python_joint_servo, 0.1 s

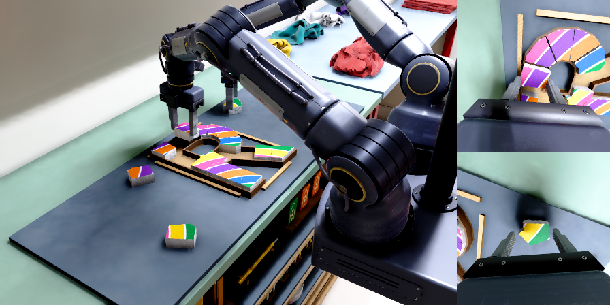R joints 8 58 9 61 -31 64 -13, 622 -245 52, 0 0 -100, 41 -91 0, 79. L joints -16 69 10 51 -30 70 -57, 613 4 68, 0 0 -100, -100 1 0, 53. Torso joints 527. Base. Camera -104 866 675, 47 -71 -52, -83 -55 -1
right.servo_j([0.135, 1.007, 0.151, 1.065, -0.534, 1.111, -0.231])
right.gripper.move(0.079)
left.servo_j([-0.271, 1.205, 0.177, 0.898, -0.531, 1.222, -1.002])
left.gripper.move(0.053)
torso.move(0.527)
base.move(0.000, 0.000, 0.000)

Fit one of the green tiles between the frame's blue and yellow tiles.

right.servo_j([0.137, 1.016, 0.148, 1.066, -0.535, 1.101, -0.229])
left.servo_j([-0.271, 1.213, 0.177, 0.899, -0.533, 1.214, -1.005])
left.gripper.move(0.049)
